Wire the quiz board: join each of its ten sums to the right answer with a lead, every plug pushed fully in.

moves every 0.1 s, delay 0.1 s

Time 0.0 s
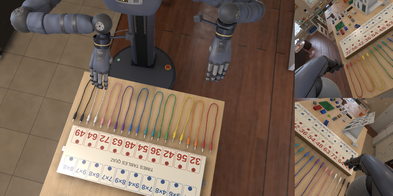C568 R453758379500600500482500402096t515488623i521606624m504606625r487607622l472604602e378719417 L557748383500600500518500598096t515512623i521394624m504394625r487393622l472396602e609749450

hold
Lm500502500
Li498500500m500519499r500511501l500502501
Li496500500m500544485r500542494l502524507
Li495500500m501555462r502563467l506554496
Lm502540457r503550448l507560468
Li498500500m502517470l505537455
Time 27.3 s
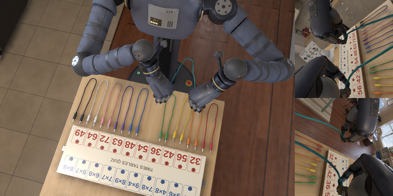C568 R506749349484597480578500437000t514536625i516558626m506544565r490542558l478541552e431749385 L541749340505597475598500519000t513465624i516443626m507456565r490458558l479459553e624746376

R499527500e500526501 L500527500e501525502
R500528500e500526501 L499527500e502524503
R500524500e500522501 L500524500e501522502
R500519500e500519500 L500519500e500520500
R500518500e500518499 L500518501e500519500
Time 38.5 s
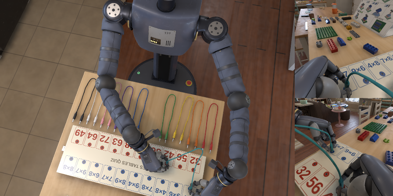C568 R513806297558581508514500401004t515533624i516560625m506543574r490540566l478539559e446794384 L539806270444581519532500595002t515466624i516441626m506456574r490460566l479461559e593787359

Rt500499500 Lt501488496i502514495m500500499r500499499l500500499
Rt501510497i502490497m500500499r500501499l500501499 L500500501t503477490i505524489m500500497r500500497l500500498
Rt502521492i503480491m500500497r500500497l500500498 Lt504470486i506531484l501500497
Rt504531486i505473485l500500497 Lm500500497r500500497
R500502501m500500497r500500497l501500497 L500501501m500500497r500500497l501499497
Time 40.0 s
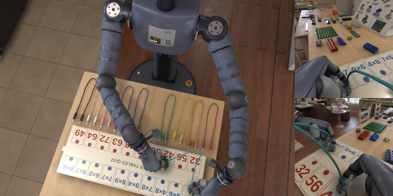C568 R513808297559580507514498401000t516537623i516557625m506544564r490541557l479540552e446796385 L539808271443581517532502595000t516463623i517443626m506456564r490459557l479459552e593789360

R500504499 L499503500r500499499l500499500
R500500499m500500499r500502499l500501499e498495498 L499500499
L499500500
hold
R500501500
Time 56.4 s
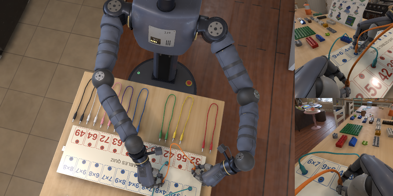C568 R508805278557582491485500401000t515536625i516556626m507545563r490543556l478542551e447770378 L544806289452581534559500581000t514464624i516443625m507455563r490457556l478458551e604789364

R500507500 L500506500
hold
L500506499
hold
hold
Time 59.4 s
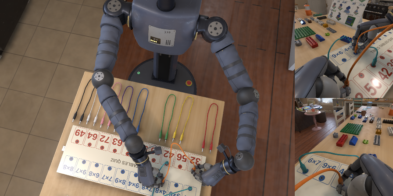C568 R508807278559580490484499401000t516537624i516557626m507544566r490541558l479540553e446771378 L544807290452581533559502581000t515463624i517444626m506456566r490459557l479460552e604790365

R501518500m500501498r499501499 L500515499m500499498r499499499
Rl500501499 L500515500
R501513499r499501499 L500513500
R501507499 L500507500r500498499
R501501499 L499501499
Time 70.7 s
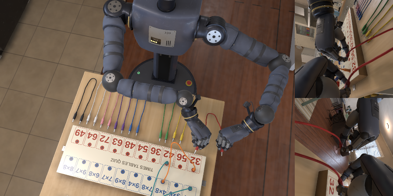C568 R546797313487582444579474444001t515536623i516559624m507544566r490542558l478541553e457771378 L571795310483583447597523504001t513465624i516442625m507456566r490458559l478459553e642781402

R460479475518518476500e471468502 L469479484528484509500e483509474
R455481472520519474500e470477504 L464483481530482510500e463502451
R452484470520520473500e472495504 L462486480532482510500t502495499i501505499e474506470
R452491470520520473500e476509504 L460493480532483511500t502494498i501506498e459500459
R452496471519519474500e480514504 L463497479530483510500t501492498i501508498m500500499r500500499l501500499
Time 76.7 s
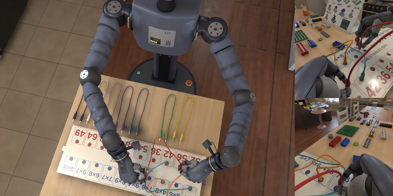C568 R490800282558581496494500400000t514536624i516559625m507544566r490542558l478541553e433774382 L530801293453581534559500581001t515465624i516442626m507456565r490458558l478459553e600790363

R519502495
R513500497
R502498499
R494497502
R489497503
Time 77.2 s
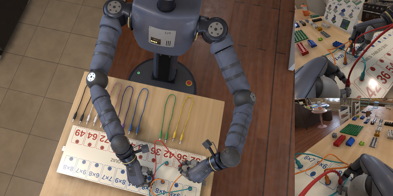C568 R498802280558581497494500400000t514536624i516559625m507544566r490542558l478541553e440774380 L530801293453581534559500581001t515465624i516442626m507456565r490458558l478459553e600790363

R490498504
R494499502
hold
R500500500
hold
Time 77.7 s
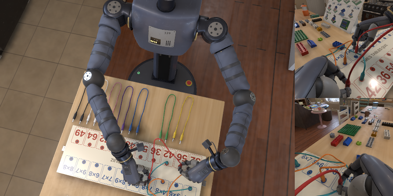C568 R494801281558581496494500400000t514536624i516559625m507544566r490542558l478541553e436775381 L530801293453581534559500581001t515465624i516442626m507456565r490458558l478459553e600790363

hold
R499493500
R500484500e498488500
R500473500
R499465501
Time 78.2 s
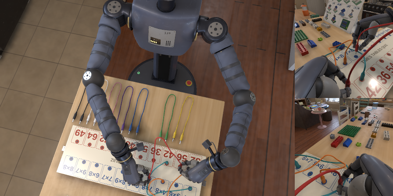C568 R494798281558581496494500400000t514536624i516559625m507544566r490542558l478541553e436772381 L530801293453581534559500581001t515465624i516442626m507456565r490458558l478459553e600790363

R495462503
R491464504
R489473504
R490483503
R494492502
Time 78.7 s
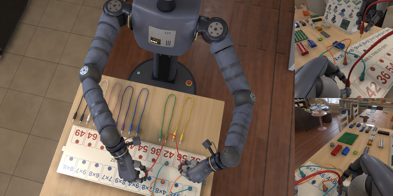C568 R491780283558581496493500400000t514536624i516559625m507544566r490542558l478541553e434763381 L530801293453581534559500581001t515465624i516442626m507456565r490458558l478459553e600790363

hold
R500500500
hold
hold
hold
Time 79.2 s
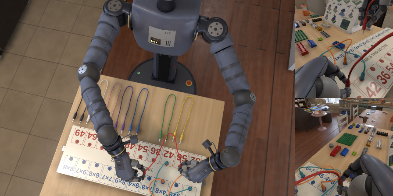C568 R489778283558581496494500400000t514536624i516559625m507544566r490542558l478541553e433762381 L530801293453581534559500581001t515465624i516442626m507456565r490458558l478459553e600790363

R500507500
R501516500
R501527500
R502534499
R505537498e500516502
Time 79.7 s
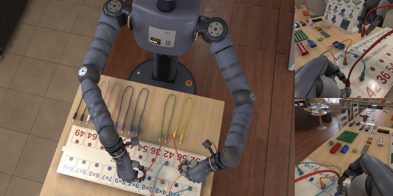C568 R490787283558581497494500400000t514536624i516559625m507544566r490542558l478541553e433766381 L530801293453581534559500581001t515465624i516442626m507456565r490458558l478459553e600790363

R509534497
R509526497
R508518498
R505507499
R502502500
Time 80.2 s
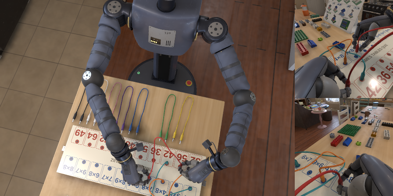C568 R494801281558581497494500400000t514536624i516559625m507544566r490542558l478541553e435773381 L530802293453581534559500581001t515465624i516442626m507456565r490458558l478459553e600790363

hold
hold
hold
hold
hold
R498501501 L499502500
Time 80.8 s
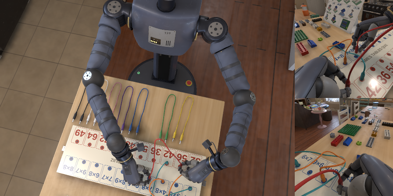C568 R494801281558581496494500400000t514536624i516559625m507544566r490542558l478541553e436774381 L530801293453581534559500581001t515465624i516442626m507456565r490458558l478459553e600790363

R498503502 L499505500
R499504501 L499506500
R500504500 L500505500
R500503500 L500504500
R500503500 L500503500
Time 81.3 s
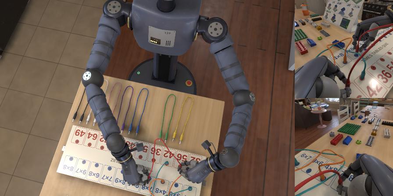C568 R493803282558581496494500400000t514536624i516559625m507544566r490542558l478541553e435775381 L530804293453581534559500581001t515465624i516442626m507456565r490458558l478459553e600791363

hold
hold
hold
hold
hold
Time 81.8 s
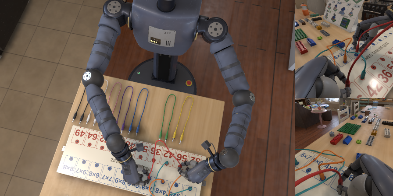C568 R493804282558581496494500400000t514536624i516559625m507544566r490542558l478541553e435775381 L530804292453581534559500581001t515465624i516442626m507456565r490458558l478459553e600791363

L499500501
hold
hold
hold
hold
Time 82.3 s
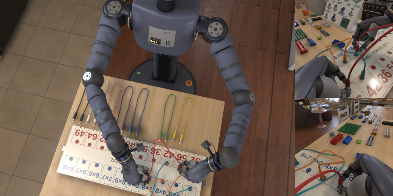C568 R493804282558581496494500400000t514536624i516559625m507544566r490542558l478541553e435775381 L530804293453581534559500581001t515465624i516442626m507456565r490458558l478459553e600791363

hold
R500501500 L500501500
R500502500t502507498i501493498 L501503501t501493498i501507497
R500503500m500500499r500500499l501500499 Li501508497
Lt501491497i501508497m499499499r500499499l500500499
R501503500t501508498i501493498m500501498 L500503500t501490497i501510497r500499498
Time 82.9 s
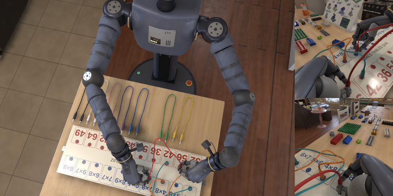C568 R493804282558581496494500400000t515536624i516558625m507544565r490542558l479541553e435775381 L530805293453581534559500581000t515465624i517443625m507456565r490458558l478459553e600791363

Rt500510497i501491497r499501499l500501499 Lt501488496i501511496m500499499
R500503500t500512496i501489496r499501498 L500503500t501487496i502513496m500500499l500499499
Rt501513495i502487495m500500499l500501499 Lt502485495i503514495
R500504499t501515495i502486495 L500504499501500500500t502483494i503516494
Rt502516494i503485494
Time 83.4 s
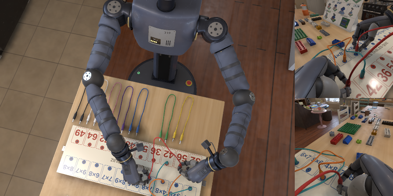C568 R493804282558581496494500400000t515537624i516558625m507545563r489543556l478542551e435776381 L530805293452581534559500581000t515464624i517443625m506455563r490457556l478458551e600791364

R501504500 L500504500
R500505500t501516494 L500505500
R500506499 L500506500
R500507499 L500507499
R500508499 L500509499
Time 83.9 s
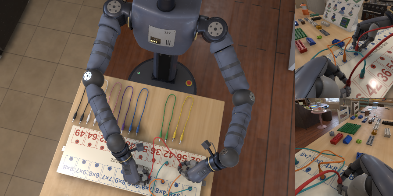C568 R493805282559581496494500400000t515537624i517558625m507545563r489543556l478542551e435776381 L530805293452581534558500581000t515463624i517443625m506455563r490457556l478458551e600792364

R500507499 L500510499
L500506500
hold
hold
hold
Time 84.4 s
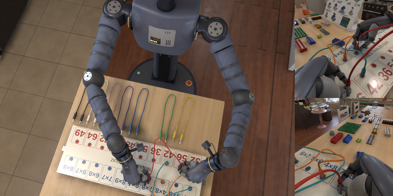C568 R494806282559581496494500400000t515538624i517558625m507545563r489543556l478542551e435777382 L530806293452581534558500581000t515463624i517443625m506455563r490457556l478458551e600792364

R500502500500500500500t501511496i501488496 L500503500500500500500
R500499500t500504499i500496499 L500500500t501489497i501511496m500500502r500501502l501501501
R501500499t500499500i500501500 L499499501t500498499i499502498m500500505r500503504l501503503
R502501499t500498500i500502500 L498499501t500505500i499495500m500501509r500502506l500501505
Rt500498500i500502500 Lt500505500i498495500m500501506r500501505l500501504
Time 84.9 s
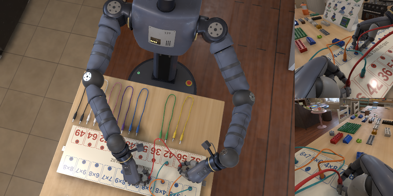C568 R494806282559581496494500400001t515536624i517560625m507545563r489543556l478542551e435777382 L530806293452581534558500581001t515464624i516442625m506455566r490459559l478460553e600792364

R501500500 Lt501505501i499495501m500500504r500500505
Li499498500m500500505r500500504l500500502
Ri500499500 Lt500501500r500500505
Lt500499500m499500506r500500505l501500502
Rt500503500i499497500m499499511r501497510l501497508 Lt500494500i501504500m499500502r500500502l501501502
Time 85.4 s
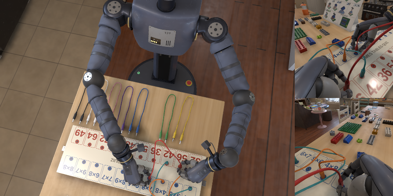C568 R494806282559581496494500400004t514534624i517561625m507545563r489543556l478542551e435777382 L530806293452581534558500581008t515470624i515437625m507457575r490460566l478460557e600792364

R500500500i499496500 L499500501t500495500m500500499r500500499
Rt501502500i500495500 Lt500495500i501505500
Rt502509497i502490496m500500501r500500501 Lt500495500i500505500
Rt503521492i504480491m500500497r500500498l500501498 L499501500t500494498i500505498
Rt504530486i505472485r500500497 Lt502482493i503518493m500500497r500499498l500500498
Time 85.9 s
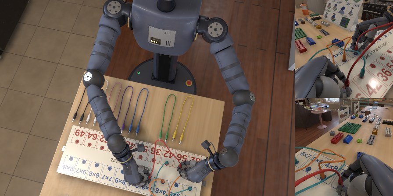C568 R494806282559581496494500400000t515536624i517558625m506544573r490540565l479539559e435777382 L530806293452581534558500581001t515465625i516441626m506457575r490460566l479461559e600792364

Ri504473486m500500497r500500497l501500497 Lt503470487i505528487r500500497
Ri503472486m500500497r500500497l501500498 Lt504468485i506530485m500500497r500500497l501499497
Rm500500497r500500497l500500498 Li505530485m500500497r500500497
R500503500m500500497r500500497l500500498 L500503500m500500497r500500497l501499498
R500507500 L500507500m500500497r500500497l500500498
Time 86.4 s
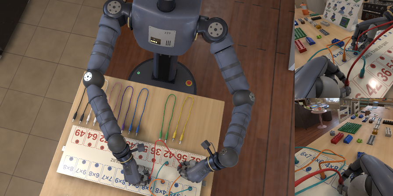C568 R494806282559581496494500400000t514538623i516558625m506544568r491540561l479540555e435777382 L529806293452581534559500581000t515463624i516443625m506456570r490460562l479460556e600792364

R500509500m500500497r500501497l500501498 L500509500m500500497r500500497l500500498
R499512500 L500512500
R500515499m500500497l500501498 L500515500m500500497r500499497l500499498
R500517499m500501498r499501499 L500517500
R500518499 L500518499
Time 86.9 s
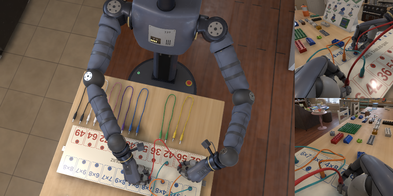C568 R494807282559580495493498400000t515538623i517558625m506544564r491541557l479541552e435778382 L530807294451581533558502581000t516462624i517442625m507456566r490459558l479459553e600793364

R500519499 L499520499m500499498r499499498l500499499
Rt504526488i505471485m500500499r500501499l500501499
R500514499 L499517500
R501507498503500501500 L499510500
R501501498 L498504500
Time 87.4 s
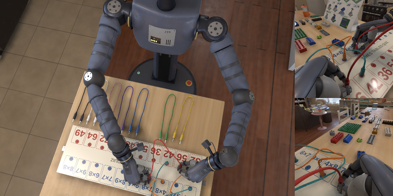C568 R494808282559580494493498400000t515538623i517558625m506545563r490542556l478542551e435779382 L530807293451581533558502581000t517462624i517442625m507455564r490458556l478458551e600794364

R501500499 L498503500
hold
hold
L499504500
Lm500500499r500499500
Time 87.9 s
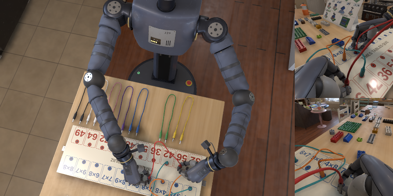C568 R494807282559581496493500400000t514538623i516558625m506545563r490542556l478542551e436778382 L530807293452581534558501581000t516462624i517442625m507455564r489458556l478458551e600793364

L499502500t502475489i504525488m500500501r500500501l500501501
L500500501500500500500t500490496i501510496m500502504r500500502l500500503
L500499500t499504500i499498500m500501508r500502505l501502507
L499498500t500506500i499495500m500501505r501503506l501501504
L499498500500500499500t500506500i499495500m500500504r500501508l500501502
Lm499500504r500500507l500500502
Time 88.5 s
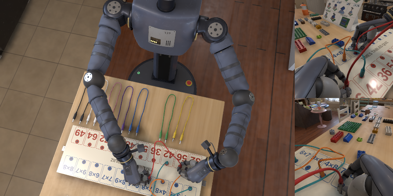C568 R494807282559581496493500400000t514538623i516558625m506545563r490542556l478542551e436778382 L529806293452581534558501581003t515466624i516440625m507456570r490460561l478460557e600793364

Lt500501500i500499500m499500505r500499506
Lm499500505
hold
Lt500498500i500502500m500499501r500499500l501501501
Lt500496500i500505500m500500498r500500498
Li500505500
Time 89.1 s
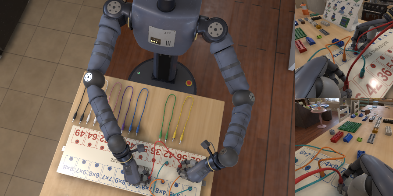C568 R494807282559581496493500400000t514538623i516558625m506545563r490542556l478542551e436778382 L529806293452581534558500581007t515469624i516437625m506457576r490460568l478460559e600792364

Lt500496500i501505500
Lt500496500i500502500r500500499
Lt500493498i501509497m500500499r500500499
Lt502481493i504521492m501500497r500500497l500500498
Lt503471487i506531485
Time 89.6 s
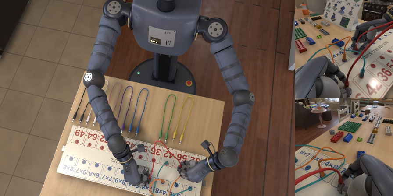C568 R494807282559581496493500400000t514538623i516558625m506545563r490542556l478542551e436778382 L529806293452581534558500581001t515465624i516442626m506457574r490460566l479461560e600792364

Lt504470486i504531484m500500497r500500497l501500497
L499502500m500500497r500500497
L500507500t505471487m500500497r500500497l501499497
L501510500m500500497r500500497
L501513500m500500497r500500497l500500498
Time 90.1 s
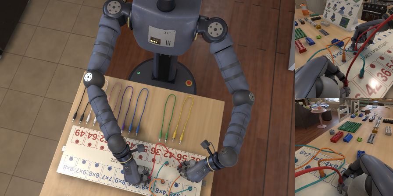C568 R494807282559581496493500400000t514538623i516558625m506545563r490542556l478542551e436778382 L529806293452581534559501581000t513463624i516444626m506457569r490460562l479461556e600793364

L501515500i506531484m500500497l500500498
L501517500501500499500m500500497r500499497l500500498
L501516500
L501517500m500499498l500499499
L501518500t504470486m500499498r499499498l500499499
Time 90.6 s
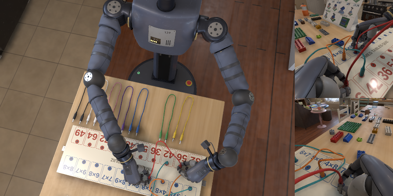C568 R494807282559581496493500400000t514538623i516558625m506545563r490542556l478542551e436778382 L529808293451581533558502581000t514464624i517444626m507457565r490459558l479460552e600794364

L501517500
L500510500
L500502500m500499499r500499499l500499499
L500500500
hold
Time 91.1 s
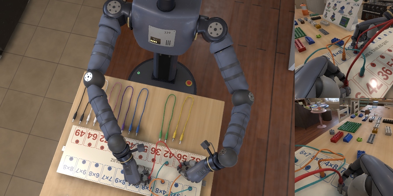C568 R494807282559581496493500400000t514538623i516558625m506545563r490542556l478542551e436778382 L529808293452581534559501581000t514464624i517444626m507455563r490458556l478459551e600793364

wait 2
Rt505523490i504475488r500501500
Rt502510497i501489496 Lt504476490i504525488m500501502r500500501l500501501
Rt500499500i499500500r500499500 Lt502491497i501509496m500500504r500502506l501503503
Rt500498500i500502500r500499500 Lt502504500i499495499m500503508r500502505l501502507
Rt500497500i500503500 Lt501507501i498493500m500501506r500501508l501501507
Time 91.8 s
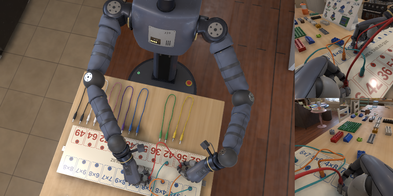C568 R494807282559581496493500400000t514537624i516559625m506545563r490542556l478542551e436778382 L529808293452581534558500581000t514464624i517443626m507455565r490458558l478460552e600793364

Rt500497500i500503500 Lt501507501i498493500m500500504r500501506
Rt500497500 Li499495500m499500504r500500506l500500502
Rt500497500m500499503r500499502l500499502 Lt500501500i500499500m499500505r500500504l500500501
Rt501497501m500499504r500499503l500499503 Lm499499506
R498494500i499501500m500497506r500499507l501498506 L501496499m500499505
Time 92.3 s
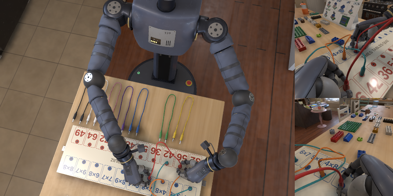C568 R494808282559581496493500400006t514532624i516563626m506544563r490541557l478542551e436778382 L530808293452581534558500581010t515471625i515436625m506457573r490460567l479461559e600793364

R495488501m500500507l500499504 L503491498
R493480505499499501500r500500504l500500503 L505484498499501500500m500500502
R493475509498498502500m500501503r500500502l500500502e484487503 L506479499498502499500r500500499
R496472516496495506500m500500502r500500502 L507474503493505498500
R499471524493491511500m500500502r500500502 L508472508487509496500m500500499r500500498e511487500
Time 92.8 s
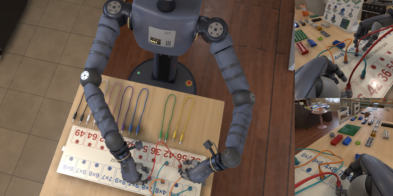C568 R492800284557582496495499400009t515530625i515564626m506543572r490540564l478540557e432774382 L531802292453582534560501580010t515471625i515436625m506456578r490460568l479461559e600790363

R505473532489486516500m500500502l500500501 L507471516481514495500m500501498
R510477539486482520500 L506473525477518494500
R515484544485480523500 L503480533473520492500m500500498
R518490547483478526500l501499501 L501488539470522491500m500500498
R521497548482476528500e487483506 L499497542469524491500m500500498
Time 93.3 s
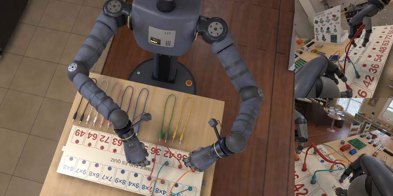C568 R494788301531594488525480405009t515530625i515564626m506543574r490540566l478540559e419767387 L535788302469595510580520557009t515471625i515437625m506456576r490460566l479461559e609786366

R523504548482476528500e491483505 L498506542468525491500
R523510546482476527500 L497515538468525491500
R522516543483477527500 L496521534469524491500
R519521537484479525500 L496525528472522492500
R517525531485480522500 L496528522475520493500
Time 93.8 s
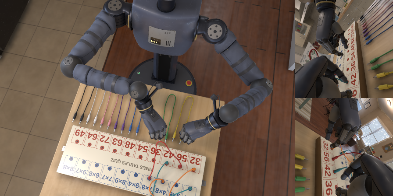C568 R505791326491591459573478436009t515530625i515564626m506543574r490540566l479539560e416760389 L535792322480591463598522501009t515471625i515437625m506456575r490460566l479461559e622791379

R514527523488483519500 L497527515479516494500
R510528516491488515500 L498525510483513495500
R507525509494492509500 L498521505490508497500
R504519504e503506498 L499516502496504499500
R501511502500499501500e502502498 L499509501
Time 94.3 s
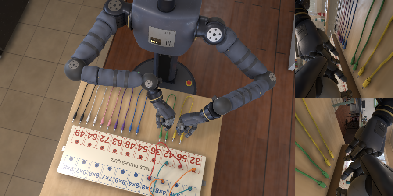C568 R511804336479575437592494462009t515530625i515564626m506543574r490540566l479539560e419763387 L533805328475575438595506469009t515471625i515437625m506456575r490460566l479461559e629796389

L500503501500500500500e502497502
hold
R500500500
hold
hold
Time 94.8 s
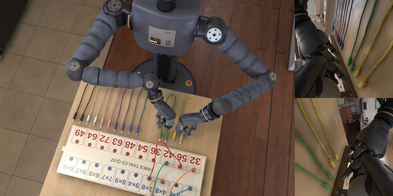C568 R511807337479574437593495463009t515530625i515564626m506543574r490540566l479539560e420763387 L533808329474574438594505468009t515471625i515437625m506456575r490460566l479461559e630795390

L500509500495500502500
L501518501489500504500
L502521503487500504500
L502520503487500504500
L501517501491500503500
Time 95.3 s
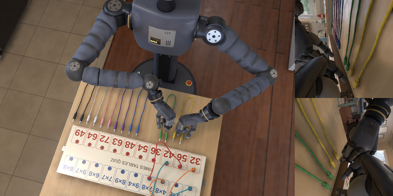C568 R511807336479574437593495463009t515530625i515564626m506543574r490540566l479539560e420763387 L533813329471565429594506467009t515471625i515437625m506456575r490460566l479461559e633797396

L500512501495500501500
L499508500
L499505500500500500500
L500503500
Lt503499500
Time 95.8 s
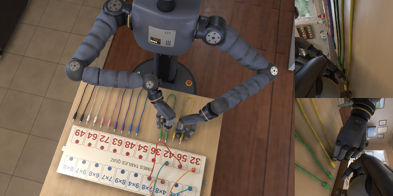C568 R511807337479574437593495463009t515530625i515564626m506543574r490540566l479539560e420763387 L533819329470557423594505467009t513471624i515437625m506456575r490460566l479461559e634798400

hold
Lt504499500
Lt503495500i500504500
Li501505500
Lt503494500i501506500
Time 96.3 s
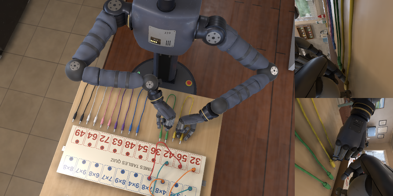C568 R511807337479574437593495463009t515530625i515564626m506543574r490540566l479539560e420763387 L533819329470557423594505467008t513469625i515437626m506456574r490460566l479461559e634798401

Lt502494500i501507500
Lt502494500i501507500
Lt502494500i501509499
Lt502496499i501507498
Lt502492497i502512496m500500498r500500498l500500499
